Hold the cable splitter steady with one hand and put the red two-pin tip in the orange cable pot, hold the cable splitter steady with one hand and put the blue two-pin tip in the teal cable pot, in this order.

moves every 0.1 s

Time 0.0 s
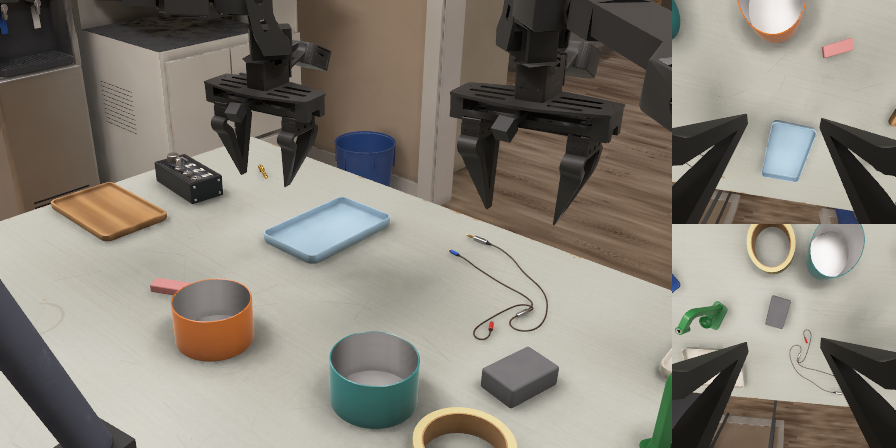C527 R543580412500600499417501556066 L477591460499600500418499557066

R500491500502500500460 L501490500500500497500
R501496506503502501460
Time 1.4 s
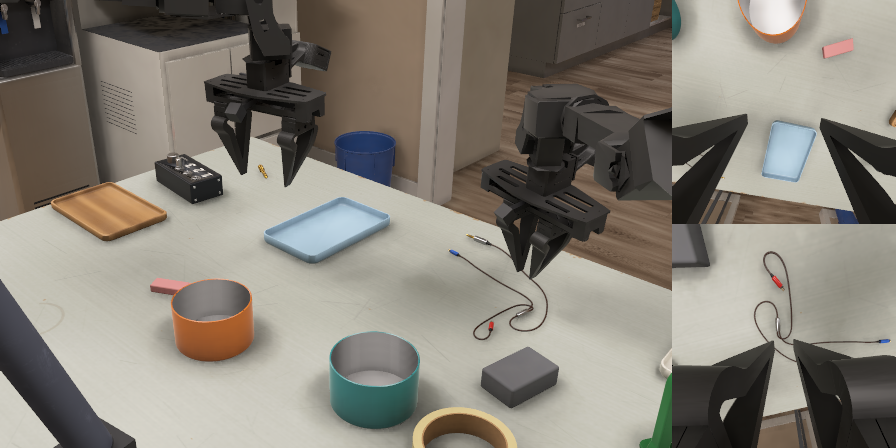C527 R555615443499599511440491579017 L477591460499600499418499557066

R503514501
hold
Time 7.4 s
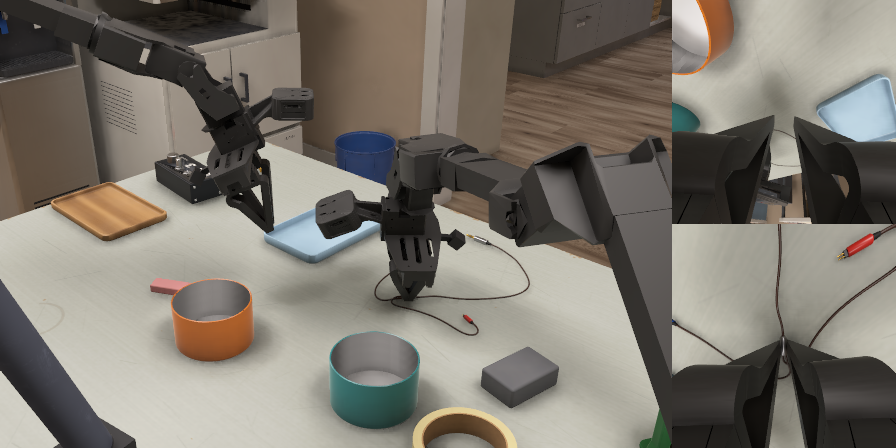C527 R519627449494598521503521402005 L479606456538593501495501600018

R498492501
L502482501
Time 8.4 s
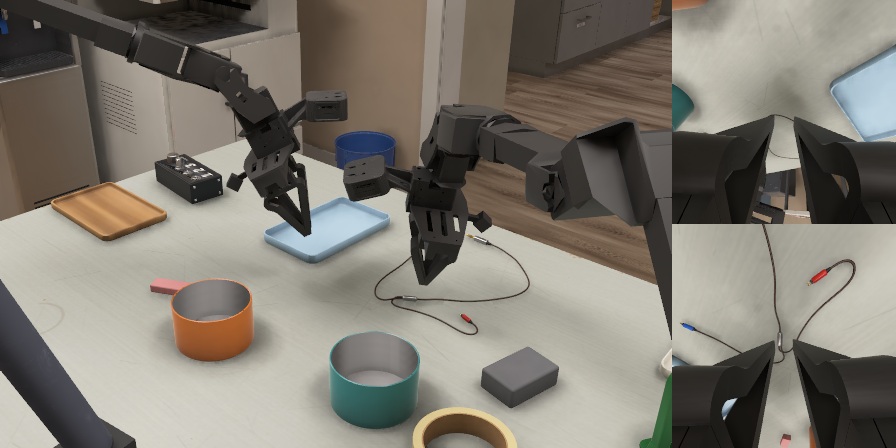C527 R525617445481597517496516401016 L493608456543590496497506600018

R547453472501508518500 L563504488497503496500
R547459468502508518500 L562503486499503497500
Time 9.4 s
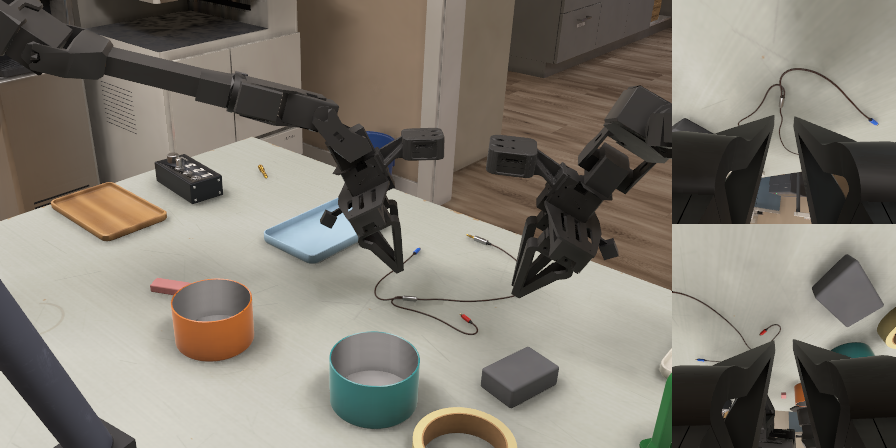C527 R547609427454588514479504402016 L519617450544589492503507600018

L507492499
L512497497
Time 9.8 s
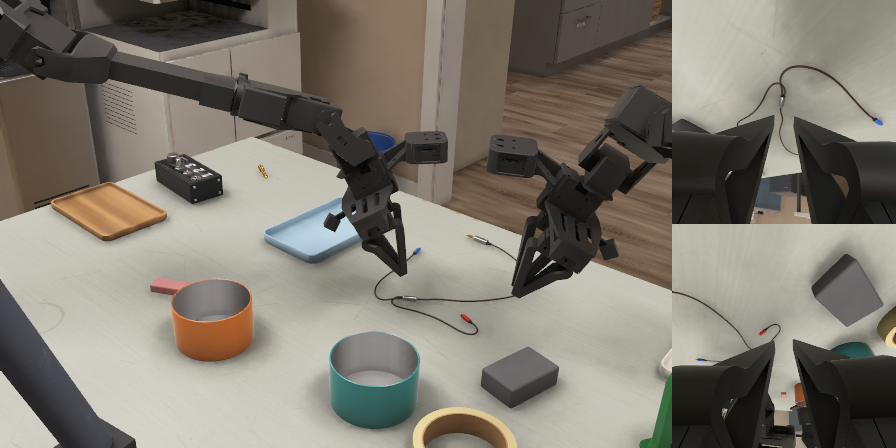C527 R547609427454588514479504402016 L520619450544589492503507600018

L517514492
L510519493500500499500
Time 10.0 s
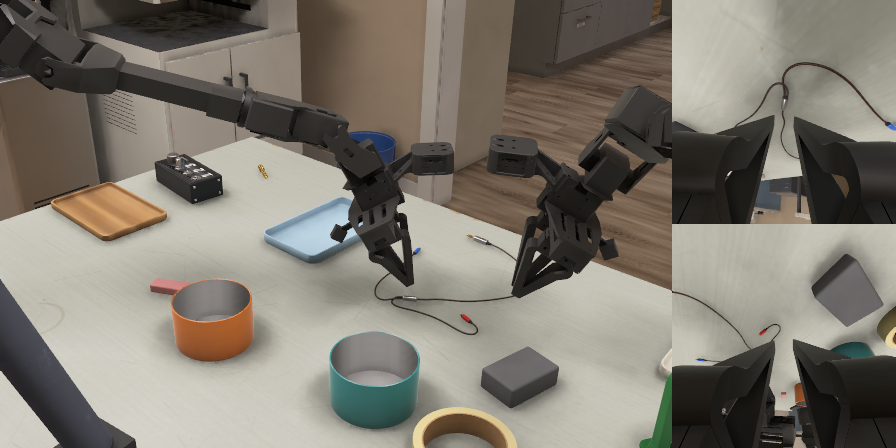C527 R547609427454588514479504402016 L522622449545589492503507600018

L504522494500500500500
L502517496500500500500
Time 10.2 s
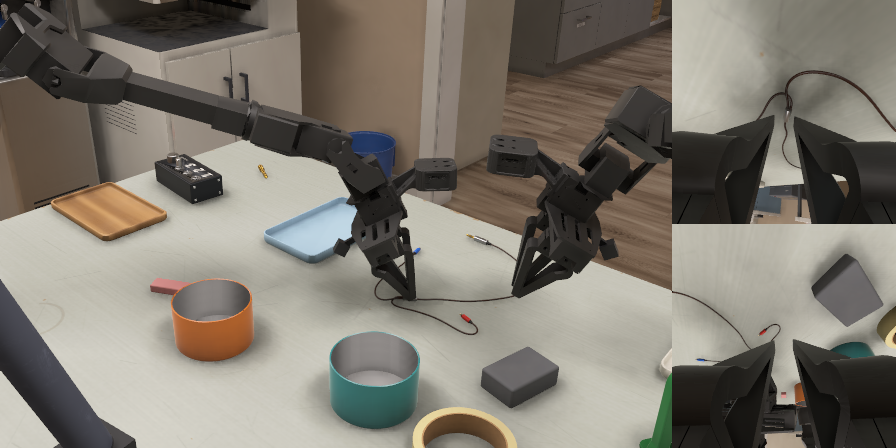C527 R547609427454588514479504402016 L523627448544590492503507600018

L502511497
hold
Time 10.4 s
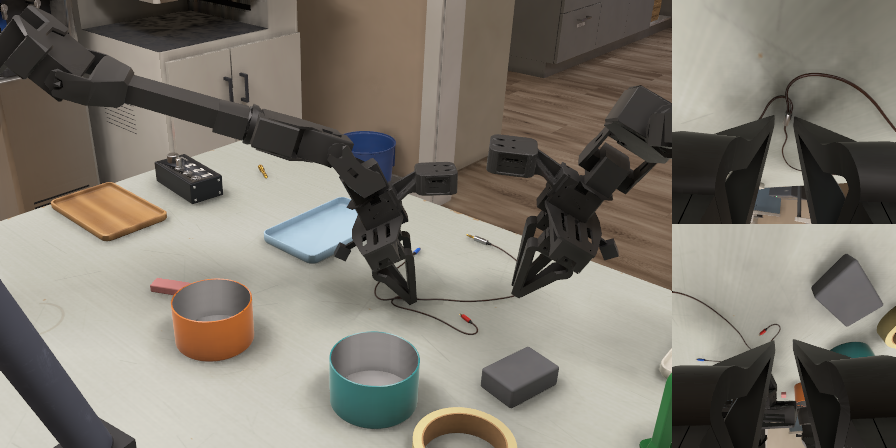C527 R547609427454588514479504402016 L523627448544589492503507600017

hold
hold
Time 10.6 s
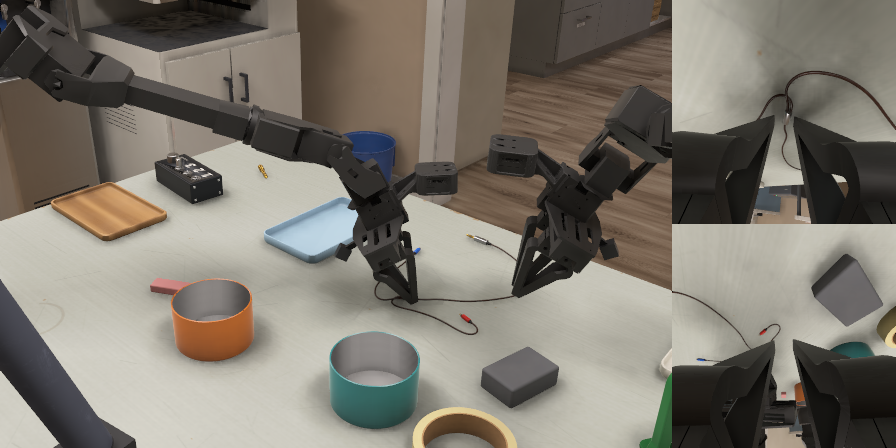C527 R547609427454588514479504402016 L523627448545589493503507600017

L499508496
L499506496499500500489
hold
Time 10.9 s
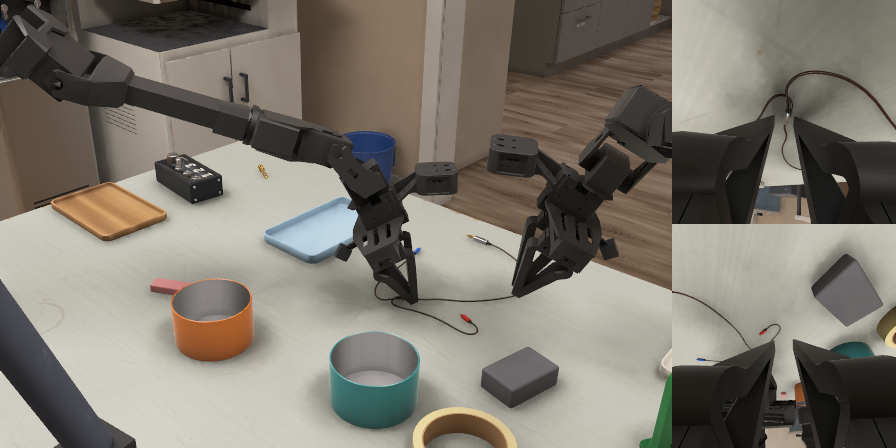C527 R547609427454588514479504402016 L523627448545589493503507600016

hold
L499505491499501500500
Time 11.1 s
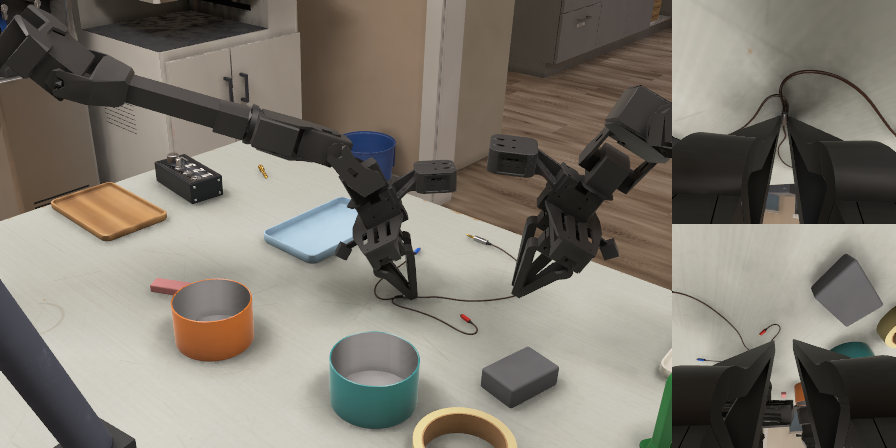C527 R547609427454588514479504402016 L524627450546589493502507600006

L498506491500502500497
hold
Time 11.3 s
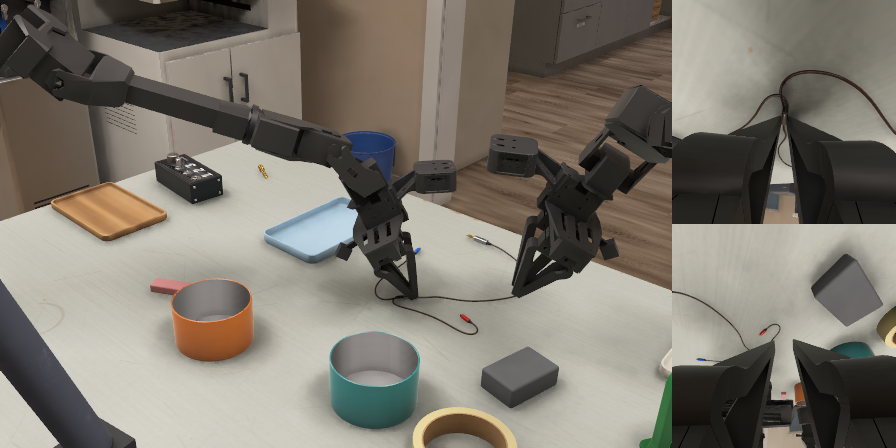C527 R547609427454588514479504402016 L524627449546588493502507600005

R499479502 L497503490
R493479502506500502500 L497488485500501500506
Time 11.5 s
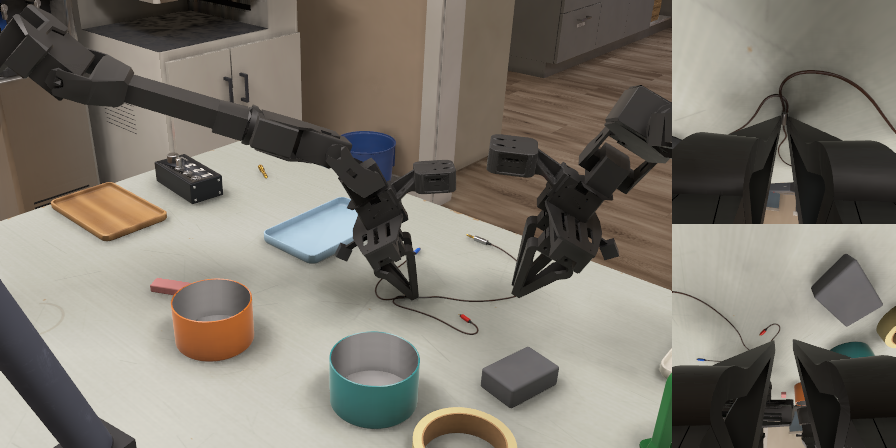C527 R547609427454588514479504402016 L524627449547588493502507600005

R485479503507500505500 L496472477500501498500
R474480504509500508500 L494469465499501497500
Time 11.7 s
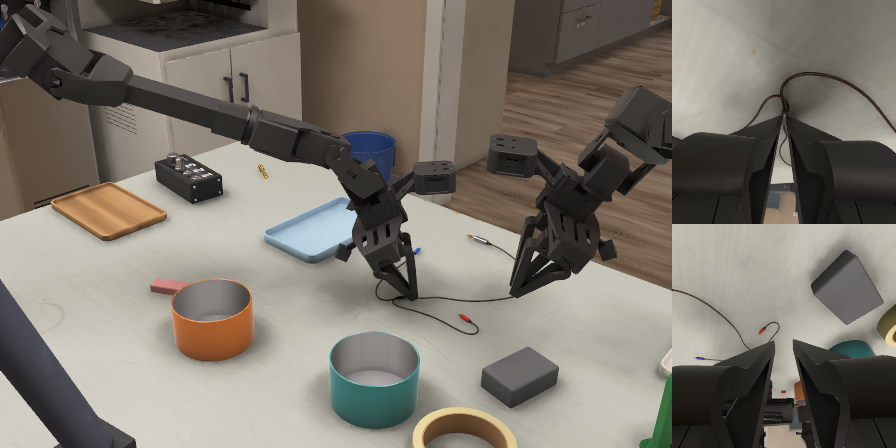C527 R546609427452587514479504402016 L523627448546589493502506600005

R463483505509500510500 L492468456
R455493504507501511500 L489467453496504494500
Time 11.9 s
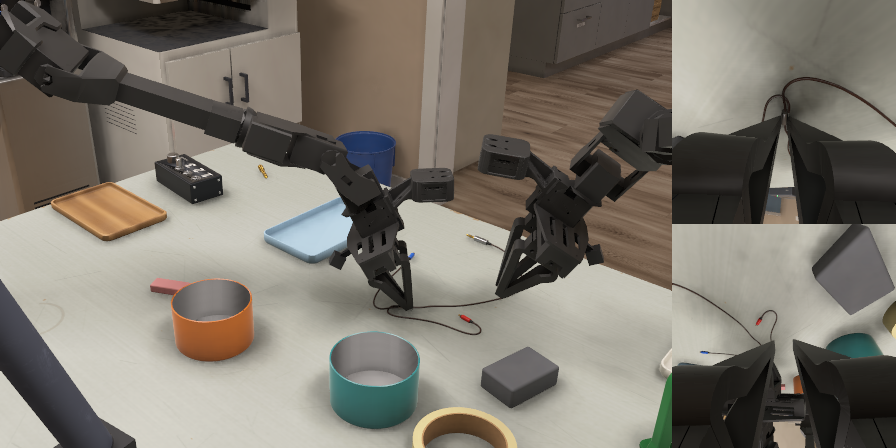C527 R541610427448584516479505402016 L521627442545589492503507600005

R451501504505501511500 L484467455493508492500
R449499508504502509500 L477467463486513490500
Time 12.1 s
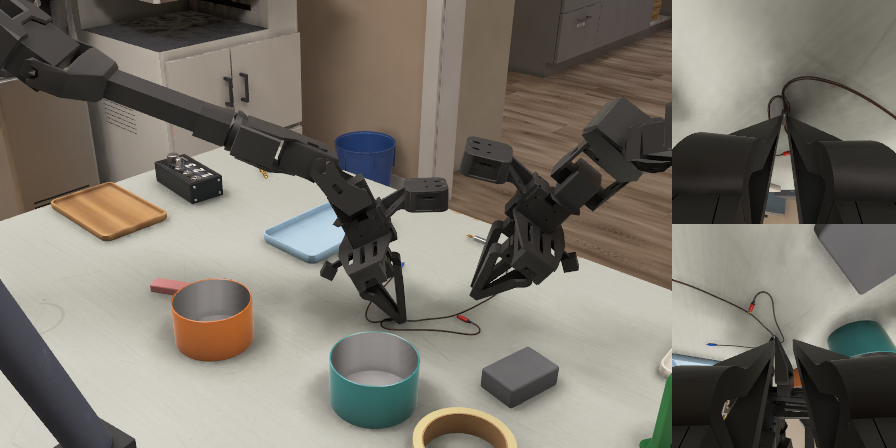C527 R534610427443580518478506403016 L518627435544589488506510599005

R450495512503502506500 L470468474481517489500
R452496512501502502500 L465470486477518488500
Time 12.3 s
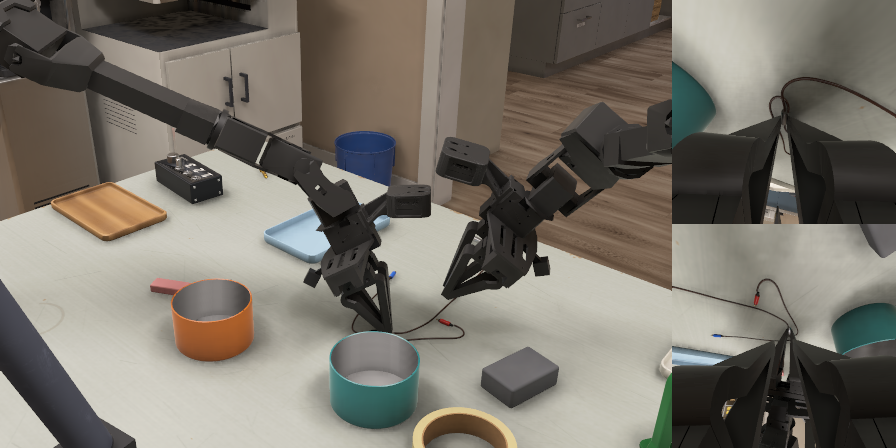C527 R528610428441578519477507403016 L514627430545587480514516598005

R455495512500501498500 L462472497476517489500
R459497510498500496500 L463479504476515491500
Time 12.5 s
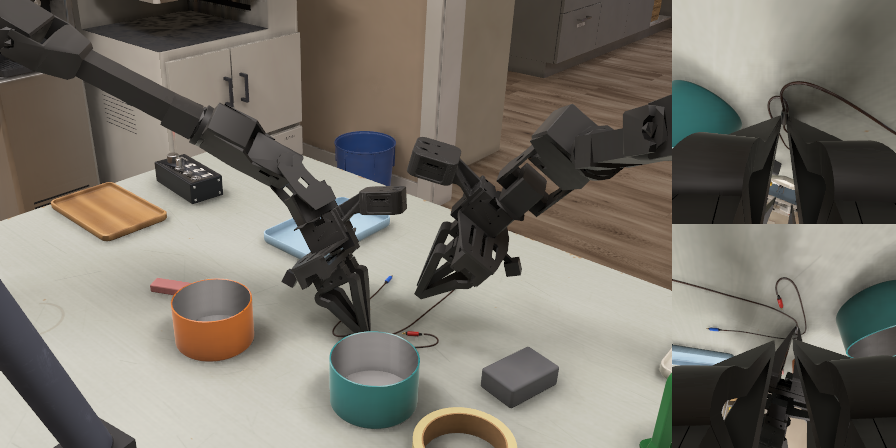C527 R519611430441578519475505403016 L506626427544581460529529591005

R463501508497500495500 L465486507477514492500
R471505508497500494500 L469493508480512494500
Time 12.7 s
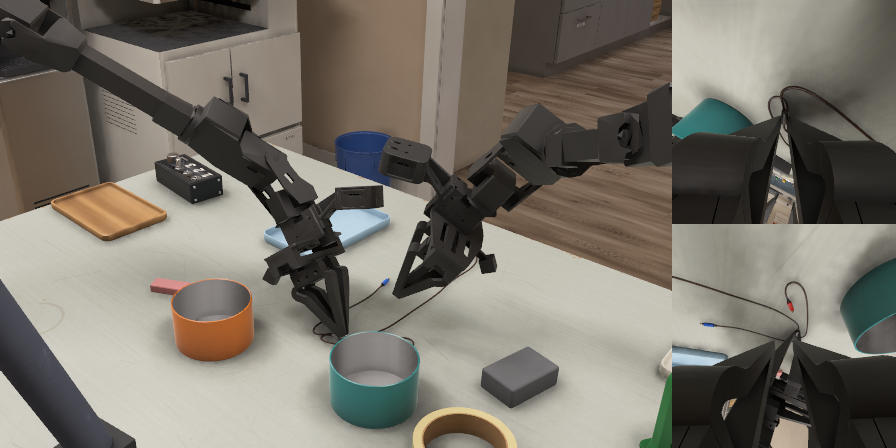C527 R514612430443580517475503403016 L500626428543573447538539584005

R479508508498499495500 L472498508483510496500
R486507507499499496500 L479500506487508498500
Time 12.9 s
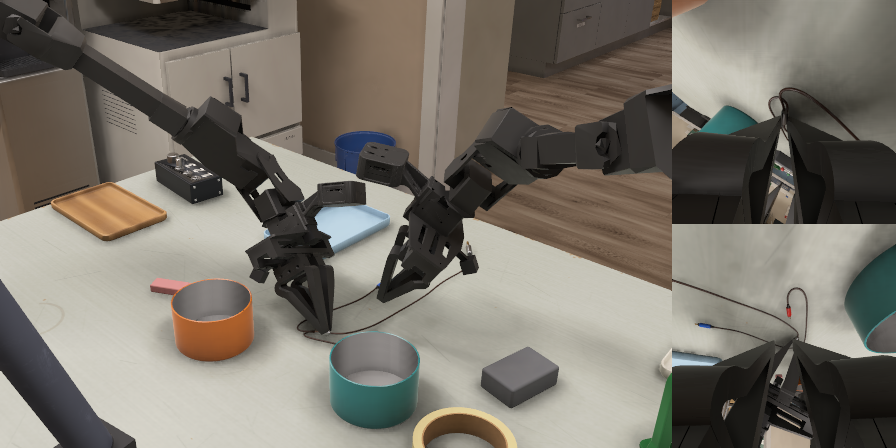C527 R510614431446583515475502403016 L496626429541567438544545577005

R491505506499499497500 L485500504490505499500
L491500503494503499500
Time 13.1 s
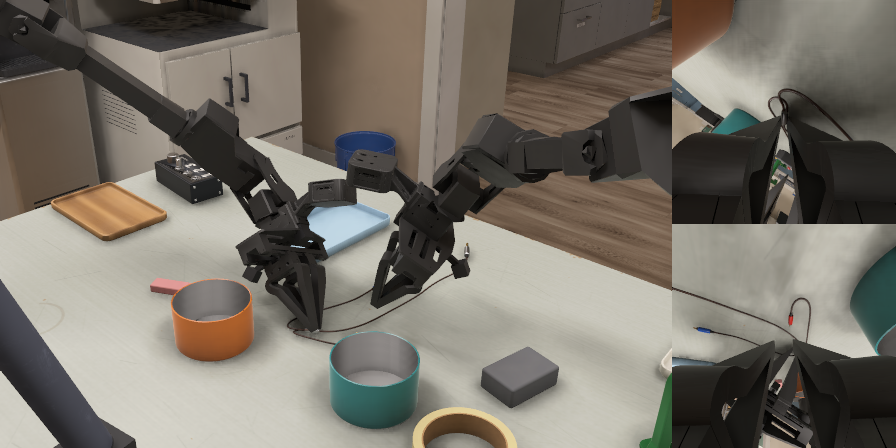C527 R509616432448584514475501403016 L493626430539562432548549573005

hold
hold
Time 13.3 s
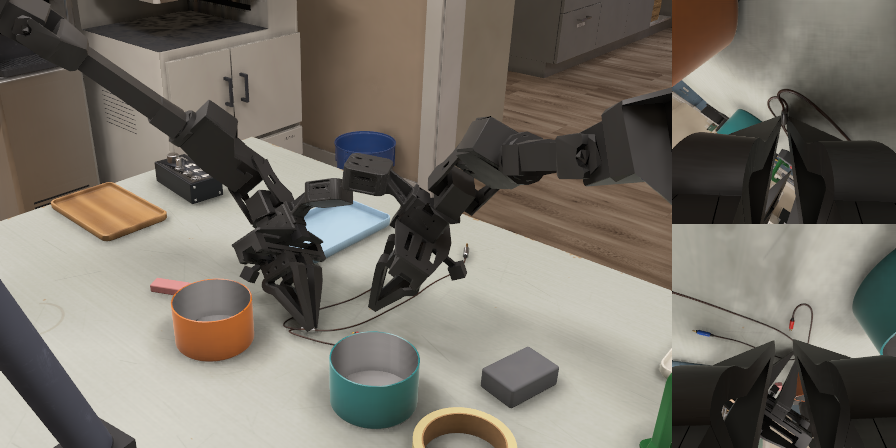C527 R508617432448585513476500403016 L492626430539561431549550571005

R498493503
hold
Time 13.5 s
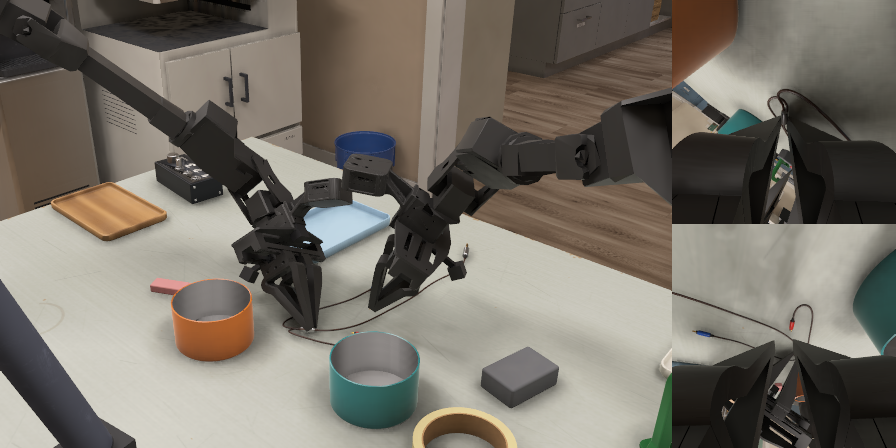C527 R508617432448585513476500403016 L492626430539561431549550571005

R497494502
R493502500502502502500
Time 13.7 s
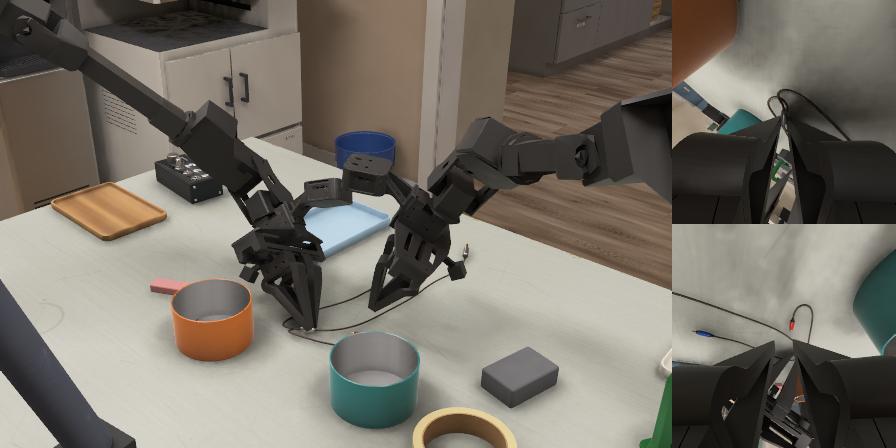C527 R508617432448585513476500403016 L492626430539560431549550571005

R488511497502504503500
R484517495503506504500
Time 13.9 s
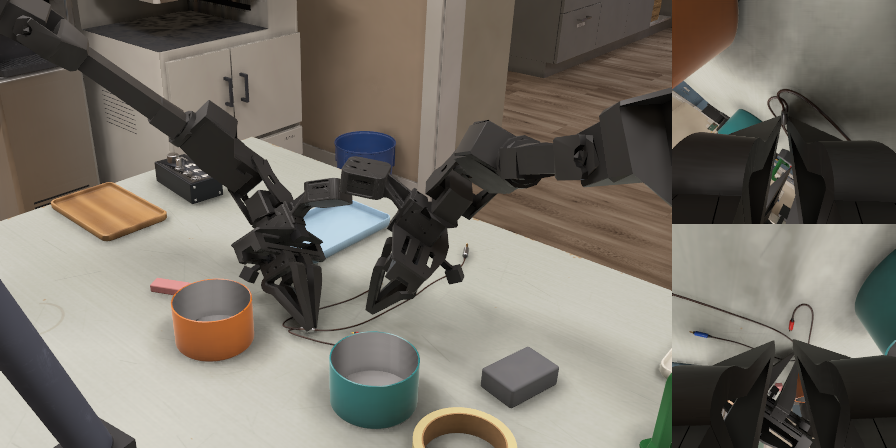C527 R507619431448584514474500403016 L492626430539560431549550571005

R484519495503506504500
R487518498
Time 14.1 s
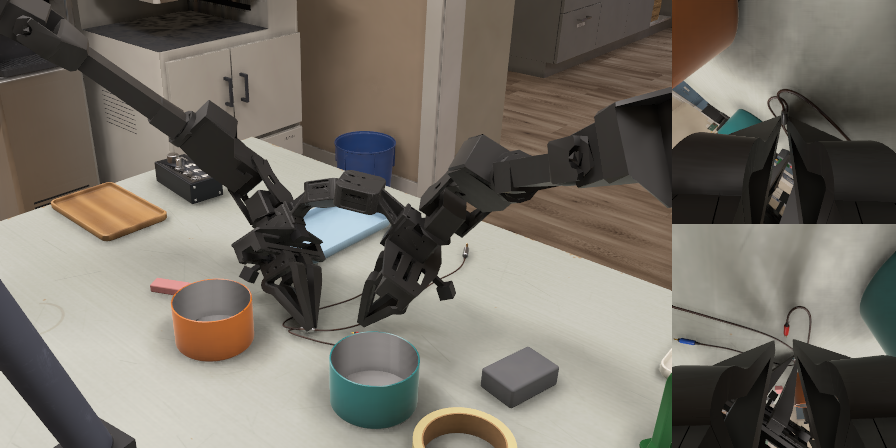C527 R505622430447583517471501404016 L492626430539560431549551571005

R492516500502503502500
R496513501
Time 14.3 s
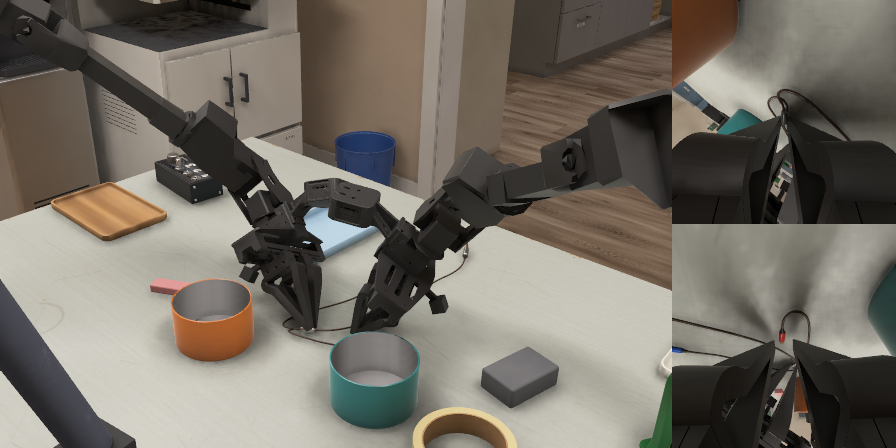C527 R503626430446582518470501405016 L492626430539560430549551571005

R497509502
hold
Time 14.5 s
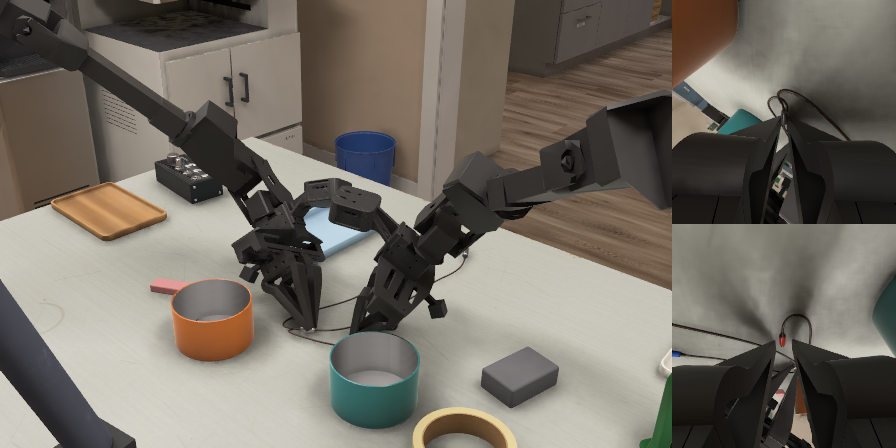C527 R503626430445582519469501405015 L492626430539560430549551571005

hold
hold
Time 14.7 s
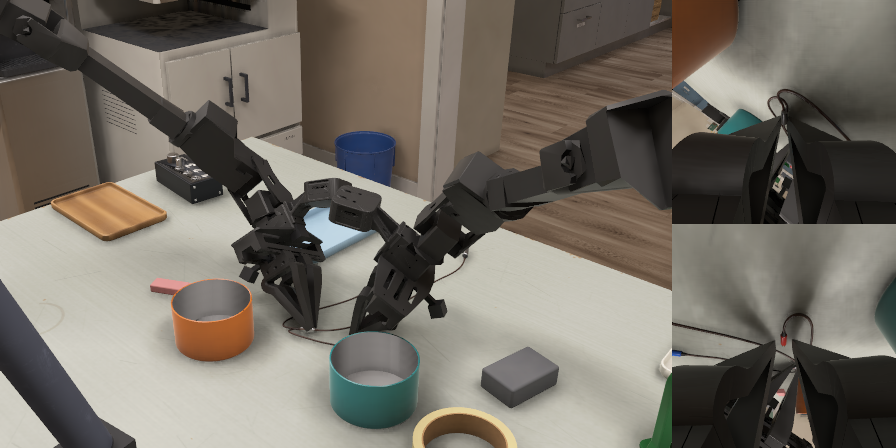C527 R503626431445581520469502405015 L492626430539560430549551571005

R497507499
R496506498500499500491
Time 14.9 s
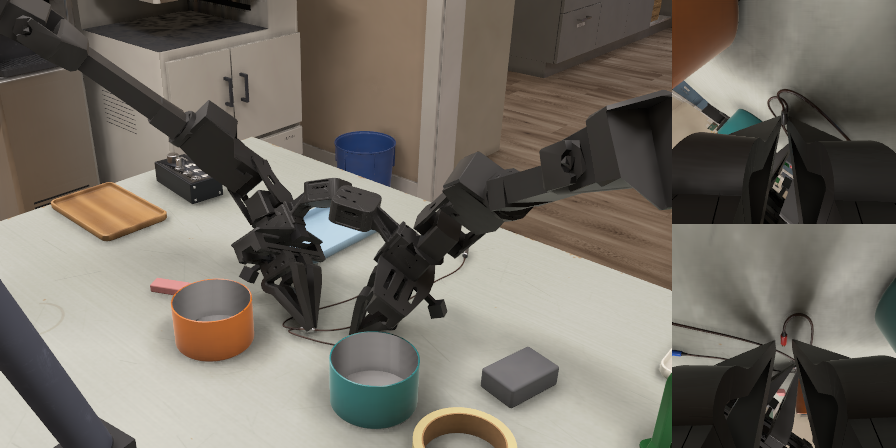C527 R503626431445581520469502405015 L492626430539560430549551571005

hold
hold
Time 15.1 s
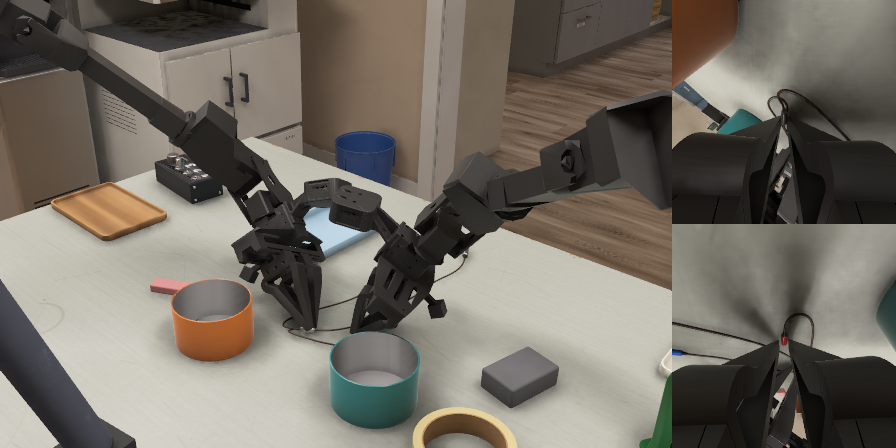C527 R503626431445581520469502405008 L492626430539560430549551571005

hold
R498503497500500500500
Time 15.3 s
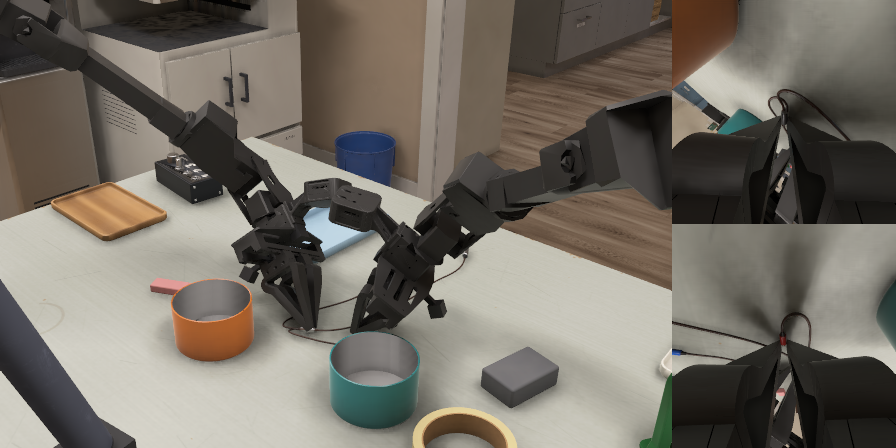C527 R503626431445581520469502405005 L492626430539560430549551571005

R502486498501501500497
R505468498502503500500 L498499501500501500500
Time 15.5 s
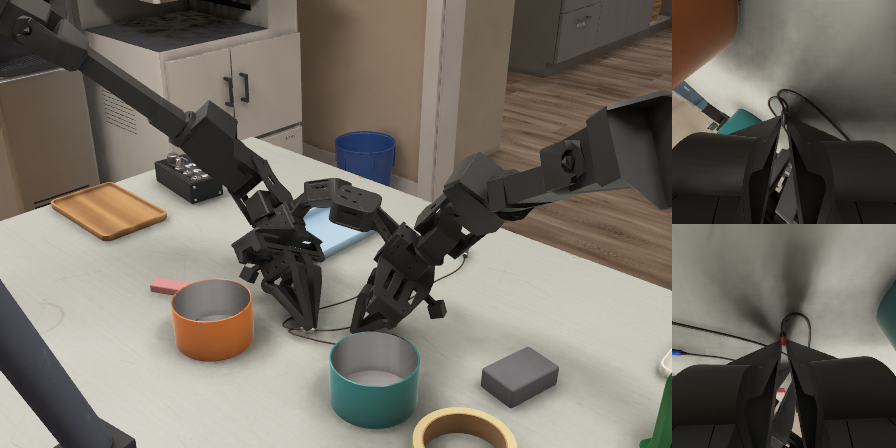C527 R503626431445581520468502405004 L492626430539560430549551571005

R500453494501510500500 L501497501500503499500
R491440491501519500507 L503495501500506497500
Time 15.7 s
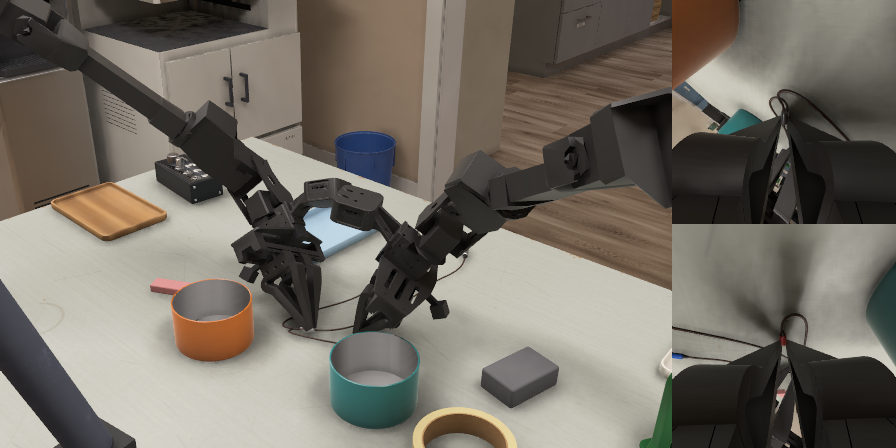C527 R504625429447582520465500406004 L492626430539560430549551571005

R475434488500526500500 L505495501500509497500
R460438484499530500500 L505495501500511496500
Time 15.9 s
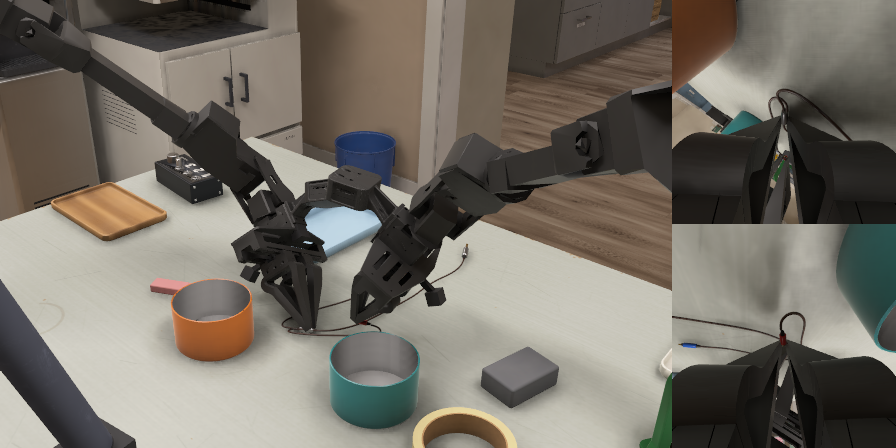C527 R503619428449583523455498410004 L492625430537560429551551569005

R447447486499531500500 L505494502500512497500
R439456490499531500500 L504494502500513497500
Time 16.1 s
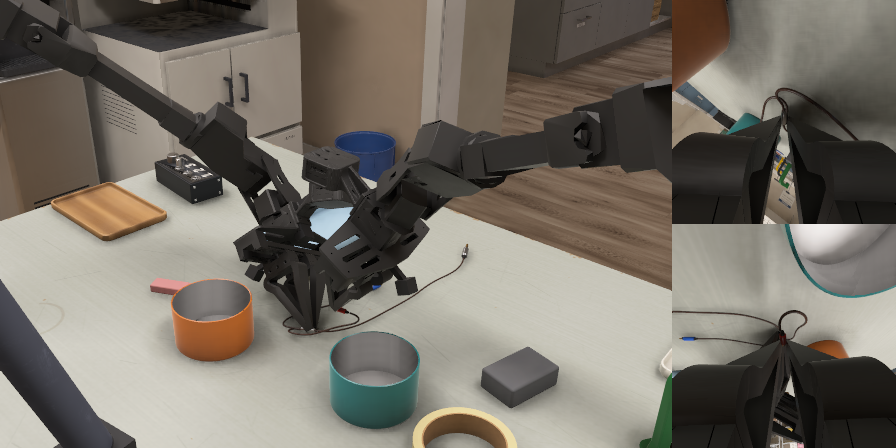C527 R495612424457585529436494424004 L492625430532559426557550565005

R434467495498531499500 L504494502500513497500
R432472501497531499500 L503495502500512497500
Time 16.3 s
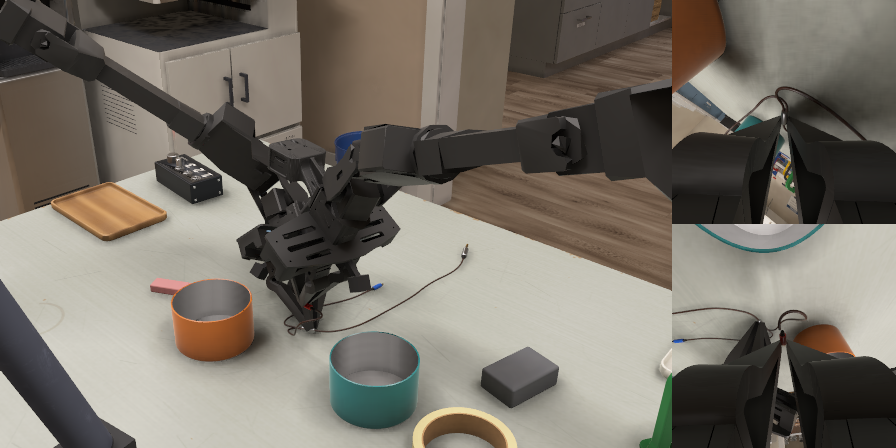C527 R486609423464587534422492437004 L492625430527559424561550561005

R436484506495530498500
R443494511495527498500
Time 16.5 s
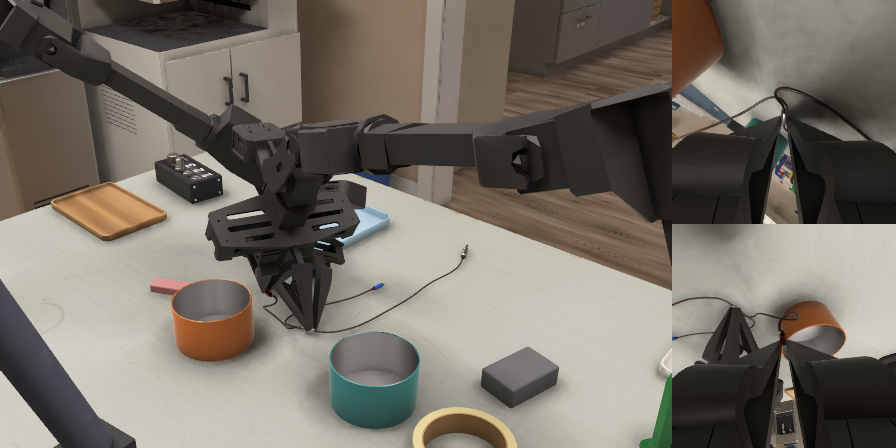C527 R476606423470588537412490453004 L492625430523559423565550557005

R452496516497521498500
R460497518498515499500
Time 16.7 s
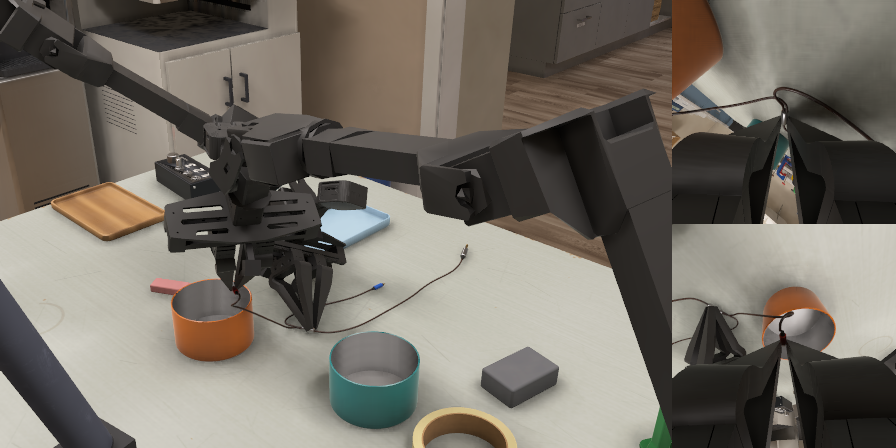C527 R468607425477590537406490466004 L492625430522559422566550557005

R470498517 L504495502
R479497514501504500500
